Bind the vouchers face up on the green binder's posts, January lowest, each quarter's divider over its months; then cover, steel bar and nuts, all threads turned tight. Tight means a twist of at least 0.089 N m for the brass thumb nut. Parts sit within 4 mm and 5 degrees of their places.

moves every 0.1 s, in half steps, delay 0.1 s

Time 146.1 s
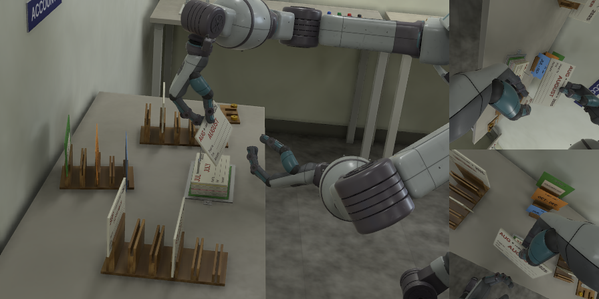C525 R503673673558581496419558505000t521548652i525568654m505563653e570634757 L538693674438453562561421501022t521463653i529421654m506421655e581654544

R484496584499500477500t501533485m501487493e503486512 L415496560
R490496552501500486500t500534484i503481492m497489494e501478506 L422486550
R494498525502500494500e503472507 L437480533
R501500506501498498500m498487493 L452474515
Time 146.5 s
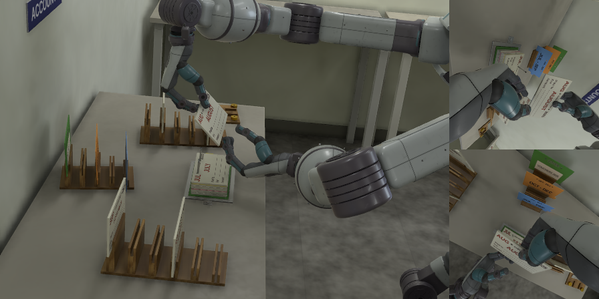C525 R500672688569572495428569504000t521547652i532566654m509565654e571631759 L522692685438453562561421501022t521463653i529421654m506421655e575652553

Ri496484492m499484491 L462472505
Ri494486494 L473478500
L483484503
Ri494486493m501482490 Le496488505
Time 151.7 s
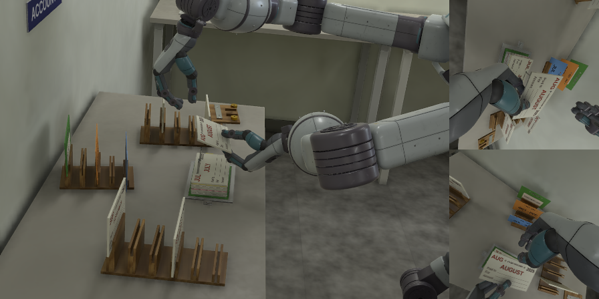C525 R489667682533594499406533505015t521540653i534576655m510576654e573626765 L520697686421489560524404515000t523452653i532433654m506433654e572641555

R482494480502500538500 L507520497510506463500
R484496478501502540500 L504518498508506464500
R482496480501502540500 L502516497506504467500
R484498481503500537500 L503512500505504476500e502472494
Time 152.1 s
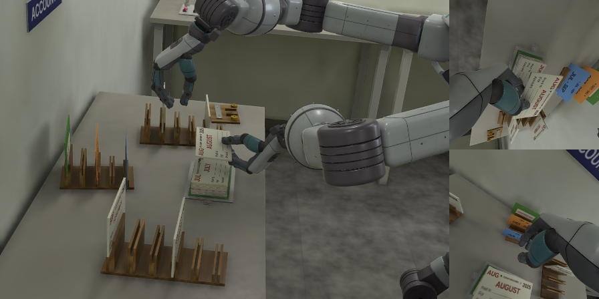C525 R484666678507600500400507506015t521540653i534576655m510576654e575627769 L521701686422505562500400507000t523452653i532433654m506433654e573637552

R486498482502500531500 L502506501502502487500t502465483i497521490m500513493
R491500486501500523500
R496500492501500513500 L500502500
R498500499
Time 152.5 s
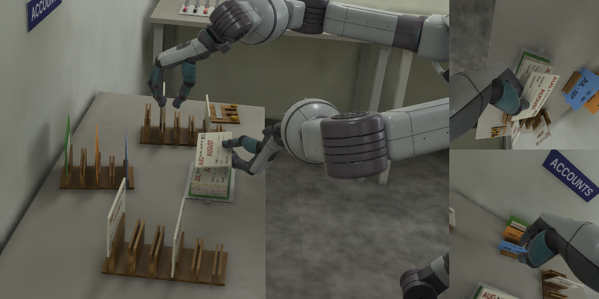C525 R481665675487599501401487506015t521540653i534576655m510576654e576628770 L522703686423510563491401506000t521452653i525432653m504435653e573634551

hold
hold
L498502499494502501500
L498506496489504505500i504523489m502511494
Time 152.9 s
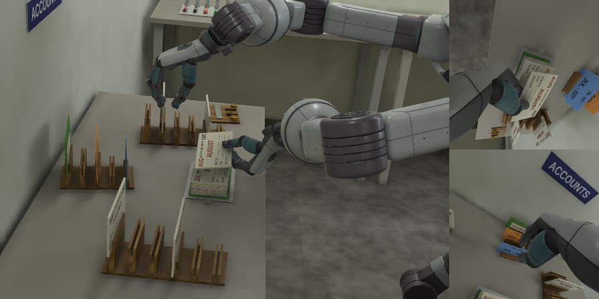C525 R481665675486599501401486506015t521540653i534576655m510576654e576628770 L522703686423511563492401507000t521452653i525432653m504435653e573634552

L495508496484506506500
L495512496483506507500
L494514498488504503500
L498518499
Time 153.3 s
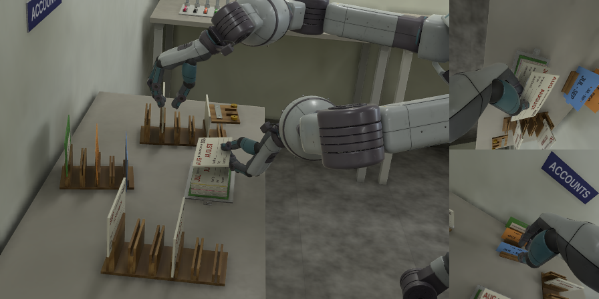C525 R481665675486599501401486506015t521540653i534576655m510576654e576628770 L521706685425515565496402517000t521452653i527432654m505435654e571631554

L499512502t503465483
L498510503
L495506504
L495506504
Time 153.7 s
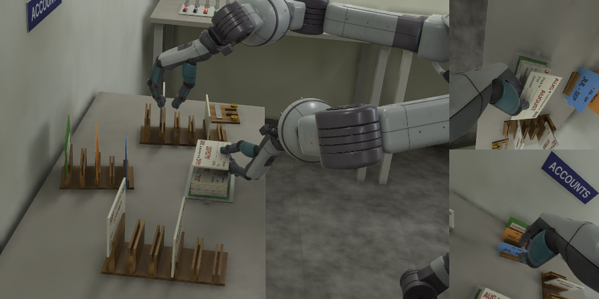C525 R481665675486599501401486506015t521540653i534576655m510576654e576628770 L521708686425515565496402518000t521452653i527433653m504435654e571632555

L496506502
L497506500
L498504499
hold
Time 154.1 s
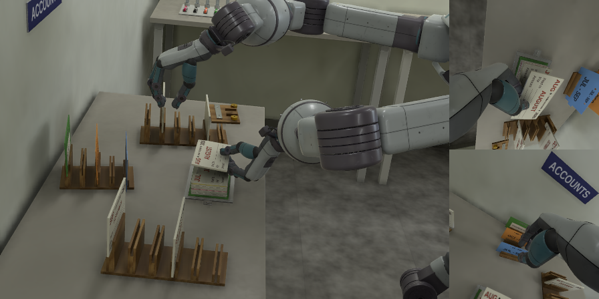C525 R481665675486599501401486506015t521540653i534576655m510576654e576628770 L520708686425515565496402518000t521452653i527433653m504435654e571633555

Lt502465484i502522490
hold
hold
L499500504
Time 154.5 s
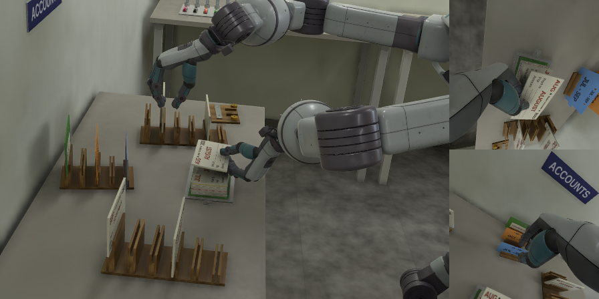C525 R481665675486599501401486506015t521540653i534576655m510576654e576628770 L520709685425515565496402518000t520452653i526433654m504434654e571633555

hold
L496500505
L495500504
L494500501
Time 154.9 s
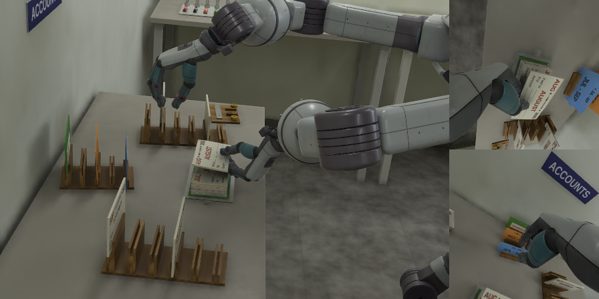C525 R481665675486599501401486506015t521540653i534576655m510576654e576628770 L520708686425515565496402518000t520452653i526432654m504434654e571633555

L493500500
L494500498
L497500498
L498502499
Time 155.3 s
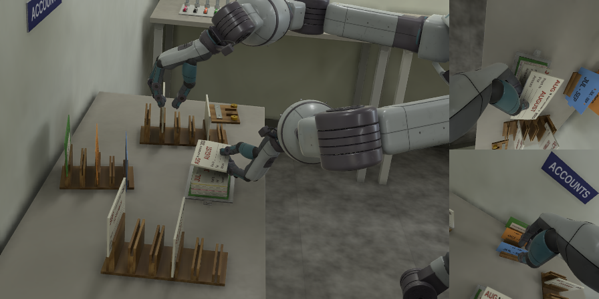C525 R481665675486599501401486506015t521540653i534576655m510576654e576628770 L520708685425515565496402518000t520452653i526432654m504434654e571633555

L501502498
L503500502t501466483i502523489m502511494
hold
L501500506i501522490
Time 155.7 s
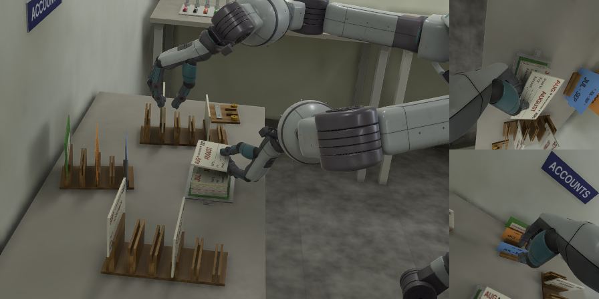C525 R481665675486599501401486506015t521540653i534576655m510576654e576628770 L521708686425515565496402518000t520452653i533434654m505433654e571633555

L499500504i496517492m502513493
L499500504
L499500502t504466484i502521490
L498500499
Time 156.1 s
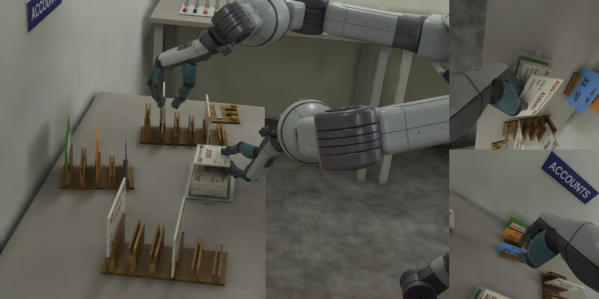C525 R481665675486599501401486506015t521540653i534576655m510576654e576628770 L520709686425515564495402518000t517452652i526434653m506432654e571633556

hold
L500500497
Lt506466484i504522489m501515492
hold
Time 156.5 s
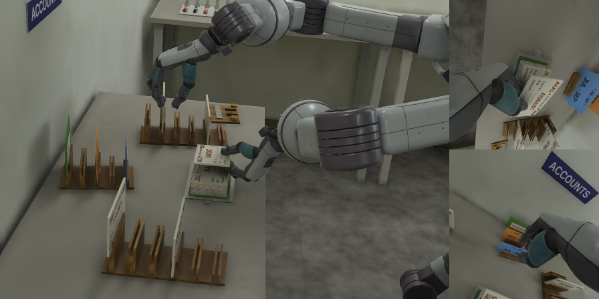C525 R481665675486599501401486506015t521540653i534576655m510576654e576628770 L520709685425515564495402518000t517452652i525434653m506432654e571633555

hold
L503500502t506466484i502520490
L504500505
hold
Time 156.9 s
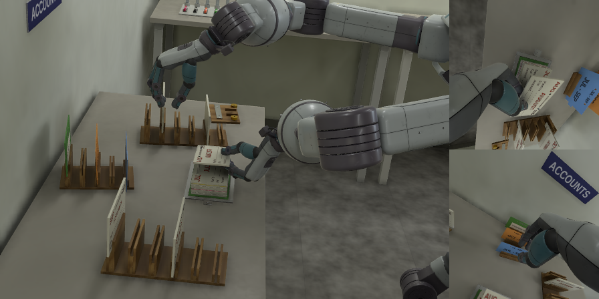C525 R481665675486599501401486506015t521540653i534576655m510576654e576628770 L521709686425515565495402518000t517452652i525434653m507433654e571633555

Lt507466484i504522490
L498500499
L498500496
L499500494i502521490
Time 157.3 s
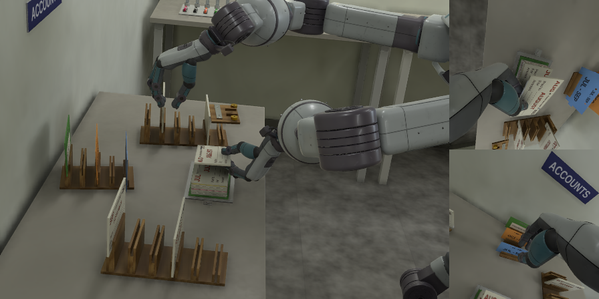C525 R481665675486599501401486506015t521540653i534576655m510576654e576628770 L521709686425515564495402518000t518452652i527434653m507432654e571633555

L501500496
L505500496t507465484i501520491
Li499518492
L507500500
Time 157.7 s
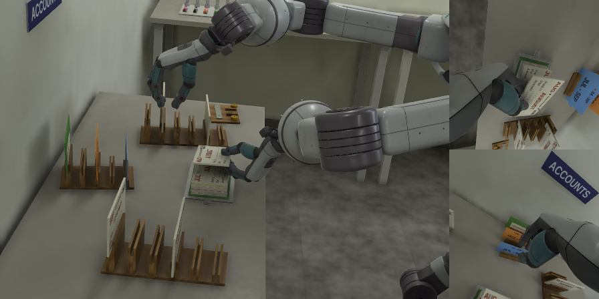C525 R481665675486599501401486506015t521540653i534576655m510576654e576628770 L521709685425515565495402518000t519452652i531434653m507432654e571633555

L505500504
L504500505
L504498505
L500498503t507466484m500516491
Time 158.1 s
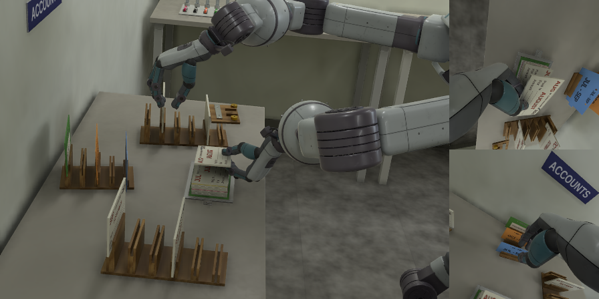C525 R481665675486599501401486506015t521540653i534576655m510576654e576628770 L521709686425515564495402518000t519452652i530434654m507432654e571633555

L499500502
L498500499
hold
L498500499t508465484
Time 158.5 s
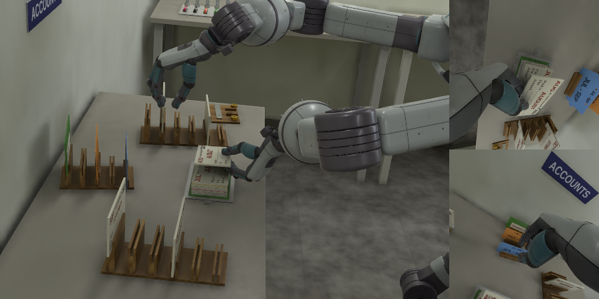C525 R481665675486599501401486506015t521540653i534576655m510576654e576628770 L521709686425515564495402518000t519452652i530434654m508433654e571633555

hold
hold
L496500502
L493500507
L490498507
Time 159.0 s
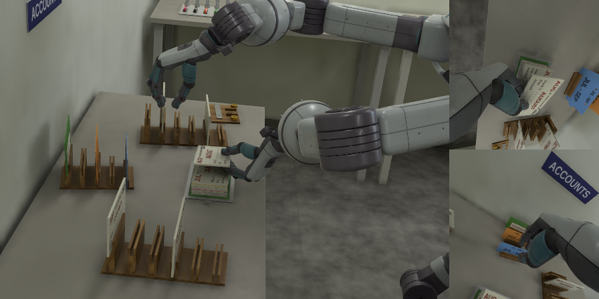C525 R481665675486599501401486506015t521540653i534576655m510576654e576628770 L521709686425515564495402518000t520452652i530434654m508433654e571633556

L489500505
L489500502t509465484m499517491
L488502499
L491502499
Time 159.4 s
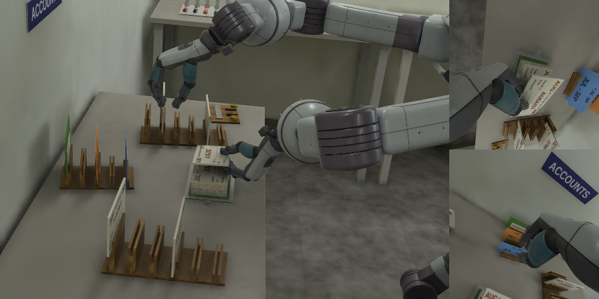C525 R481665675486599501401486506015t521540653i534576655m510576654e576628770 L520708686425515565495402518000t519452652i530434654m506433654e571633556

L494500498499500502500m501514492
hold
L498500499
L499500502
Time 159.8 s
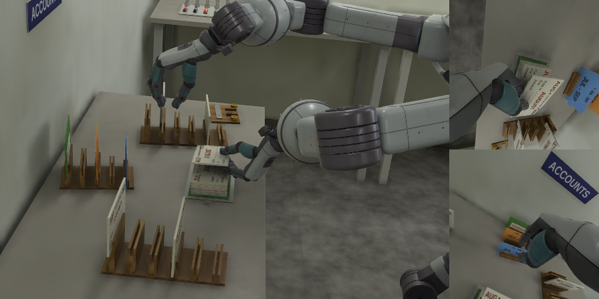C525 R481665675486599501401486506015t521540653i534576655m510576654e576628770 L520708686425515565496402518000t519452652i530434654m505433654e571633555

L500502503
L500502507
L497500508t510465483m502513493
hold
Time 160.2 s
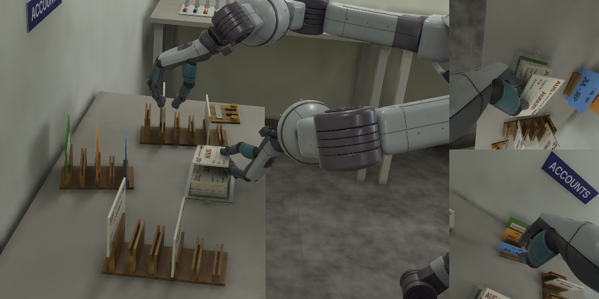C525 R481665675486599501401486506015t521540653i534576655m510576654e575628770 L520709686425515564496402518000t520452652i530433654m505433654e571633556

L492500504
L492500501t509465484m501514492
L493500500
hold
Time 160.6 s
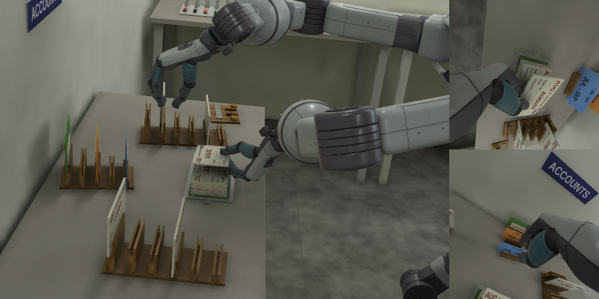C525 R481665675486599501401486506015t521540653i534576655m510576654e576628770 L520708686425515565496402518000t520452652i530433654m506433654e571633556

hold
hold
L497500500
L498500499
L497502498
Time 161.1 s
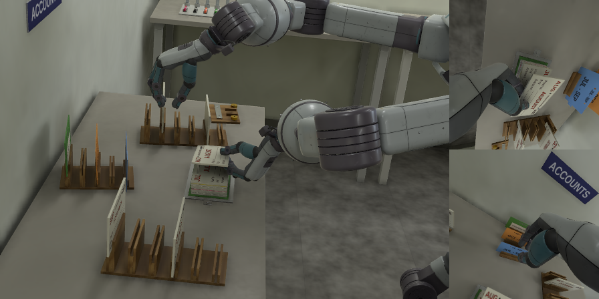C525 R481665675486599501401486506015t521540653i534576655m510576654e576628770 L520708686425515565496402518000t521452652i530433654m506433654e571633555

L498502496
L496500495
L496500495t510465484m501515492
L497500493
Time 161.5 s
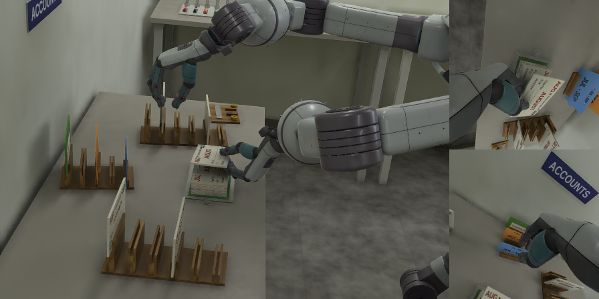C525 R481665675486599501401486506015t521540653i534576655m510576654e576628770 L520708685425515565496402518000t521452653i530433654m506433654e571633555

L500500493
L502502494m499516491
L505502496
L506500499m500515492
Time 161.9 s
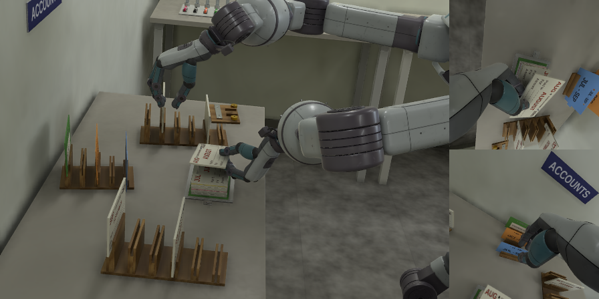C525 R481665675486599501401486506015t521540653i534576655m510576654e576628770 L520709684425515565496402518000t521452653i530433654m505434653e572633554

L505498504i499520491m503509496
L503500507
Li497519491m502510494
L496500502i494516492m502513493
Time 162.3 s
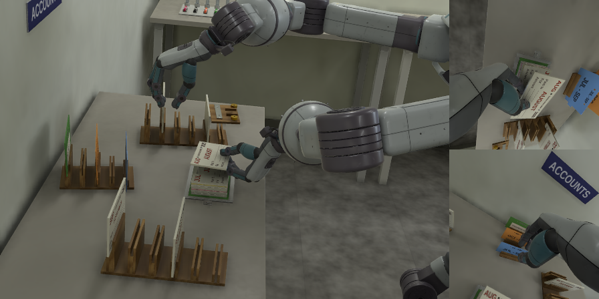C525 R481665675486599501401486506015t521540653i534576655m510576654e576628770 L521709685425515565496402518000t524452653i535434654m505433654e571633555

hold
L497500498t507466484i499522490
Lt506467484i500523489m500514492
hold
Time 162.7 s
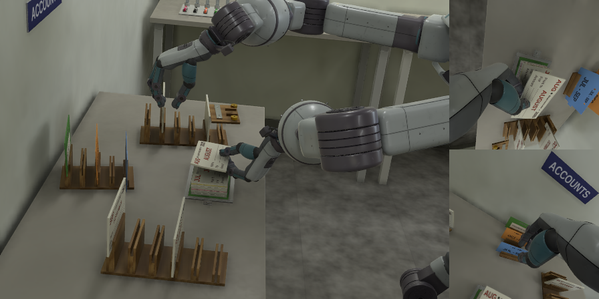C525 R481665675486599501401486506015t521540653i534576655m510576654e576628770 L521709685425515565496402518000t524451653i526432654m507434654e571633555

Li504525488m501513493
Lm502509495
hold
L498500499t503467484i501523489m501512494
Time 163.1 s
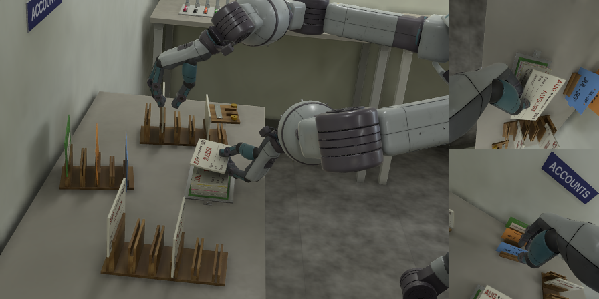C525 R481665675486599501401486506015t521540653i534576655m510576654e576628770 L521709685425515565496402518000t525451653i528432654m506435653e571633554

L499500502
L500500507
L499500512t502467484i499522490
L497500510
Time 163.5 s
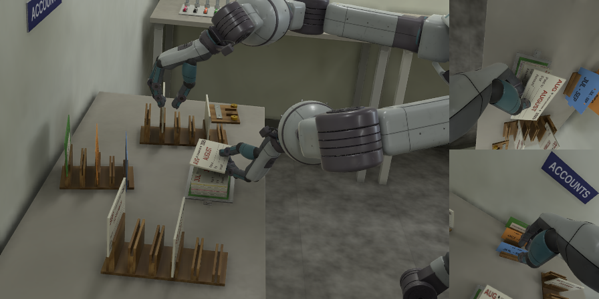C525 R481665675486599501401486506015t521540653i534576655m510576654e576628770 L521709685425515565496402518000t526451653i530432654m506434653e571633555

L494500508
L493500503t499467484i497520491
L493500500
L495500496
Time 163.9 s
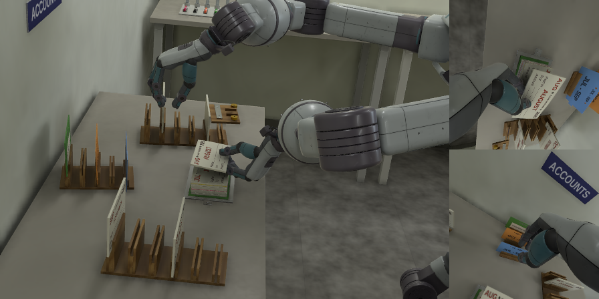C525 R481665675486599501401486506015t521540653i534576655m510576654e576628770 L521709686425515565496402518000t526451653i533432654m506434653e571634556

L497500498
L500500500
L502500501
L502500504
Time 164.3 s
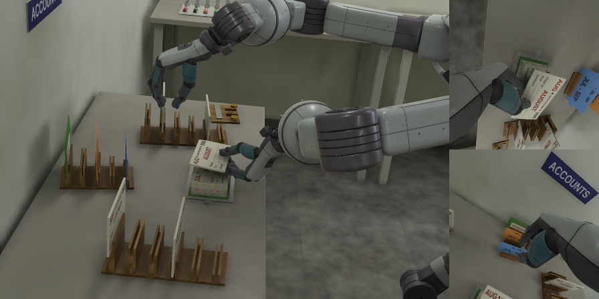C525 R481665675486599501401486506015t521540653i534576655m510576654e576628770 L521709686425515565496402518000t526451653i533432654m506434654e571634555

L502500504
L501500506t498467484i496519491m501513493
L498500506
L496500505
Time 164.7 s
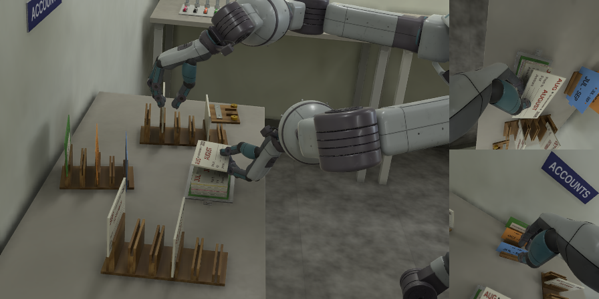C525 R481665675486599501401486506015t521540653i534576655m510576654e576628770 L521709686425515565496402518000t526451653i532432654m506434654e571634556

L494500501t498468485i497521491
L496500499
L497500498i499522490
Lt499468485i501524489
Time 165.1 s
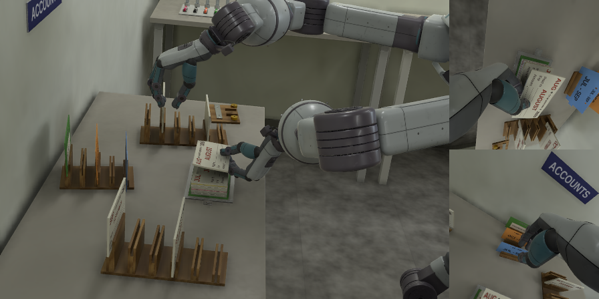C525 R481665675486599501401486506015t521540653i534576655m510576654e576628770 L521709686425515564496402518000t524451653i528431654m505434654e571634556

Li498522490
Lt499467484i493515493
Li499522490
L499500502t503468485i502525488
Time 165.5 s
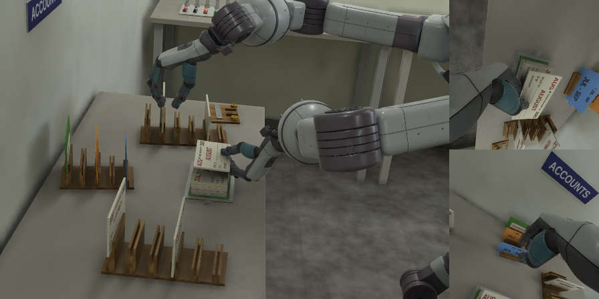C525 R481665675486599501401486506015t521540653i534576655m510576654e576628770 L521709686425515564496402518000t521450652i528431654m505433654e571634556

L494500501i499522489
L490500500i497520491
L488500499i500522489
L488500499i501524488
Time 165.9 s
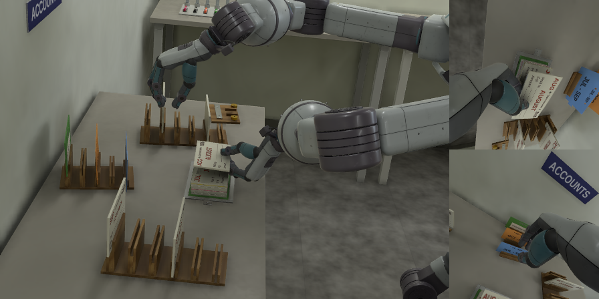C525 R481665675486599501401486506015t521540653i534576655m510576654e576628770 L520709686425515565496402518000t520451652i528432654m505433654e571634555

L488500499i500523489
L490500497
R497502500 L491502496i496518492
L492502494i493513494
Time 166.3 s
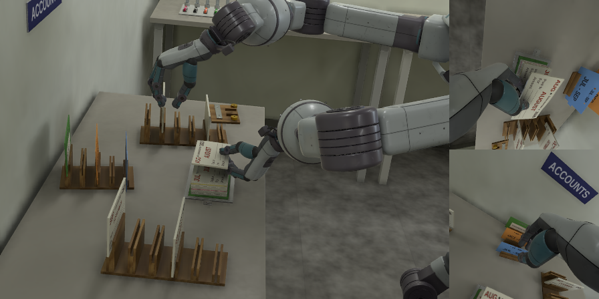C525 R481665675486599501401486506015t521540653i534576655m510576654e576628770 L520708685425515565496402518000t520452653i537435653m505432654e571633555

L495502496
L498500499t506467485i496518492m502515492
L500502503t507467485i497520491
L501502506
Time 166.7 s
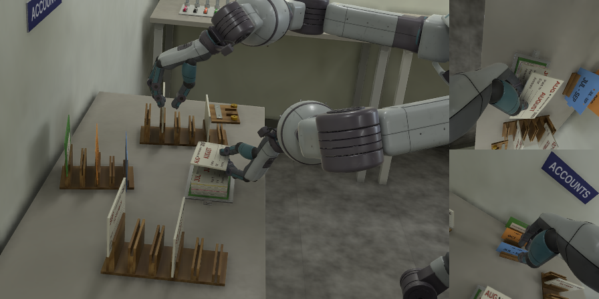C525 R481665675486599501401486506015t521540653i534576655m510576654e575628770 L520708685425515565496402518000t519451652i529432654m507433654e571633554

Li500522489m500516491
L498500506
L495500504i499521490
L492500504i494514493m499517490
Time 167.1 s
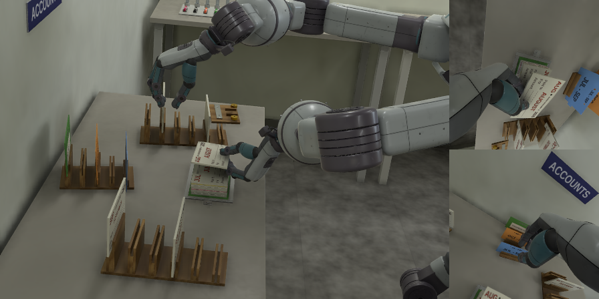C525 R481665675486599501401486506015t521540653i534576655m510576654e575628770 L520708685425515565496402518000t520452653i536435653m508432654e571633555

L492502501t506466484i492511495
L493502500
Lt508466485i496518492m498518490
Lt507467485i498521490
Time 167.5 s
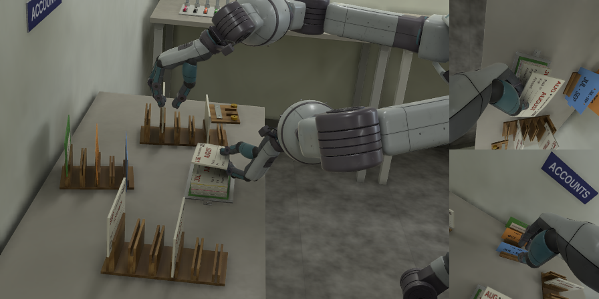C525 R481665675486599501401486506015t521540653i534576655m510576654e576628770 L520708685425515565496402518000t520451652i531432654m509433654e571633555

hold
Lt508467485i501523489m500515492
hold
L498500503
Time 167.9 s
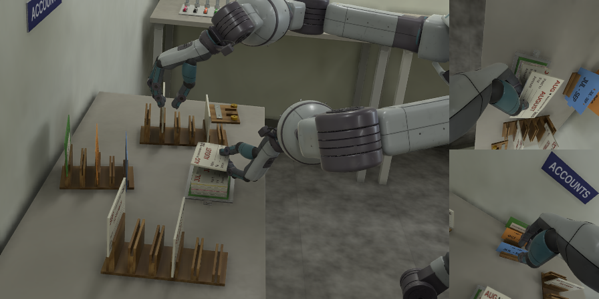C525 R481665675486599501401486506015t521540653i534576655m510576654e576628770 L520708685425515565496402518000t521451652i530432654m508433654e571633555

L500500503i498520491m499516491
L503500502e498494503
hold
Lm500515492
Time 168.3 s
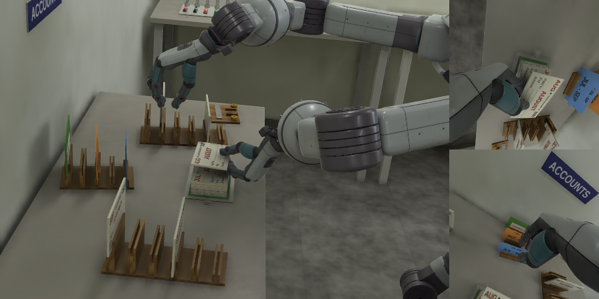C525 R481665675486599501401486506015t521540653i534576655m510576654e575628770 L520708686425515565496402518000t521451652i531432654m506433654e571633555

L500502497
L501502496i498521490m502513493
L502502494m504511494
L504500495i495519491
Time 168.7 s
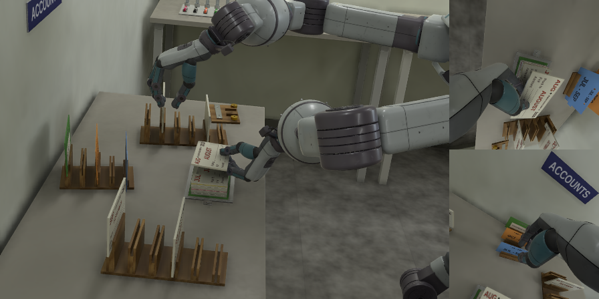C525 R481665675486599501401486506015t521540653i534576655m510576654e576628770 L521708685425515565496402518000t523452653i537434654m505434654e571633555

L504500495i490513494m501515492
L504500498i492515493
L504500501i499521490
L505500504i500522489m502513493
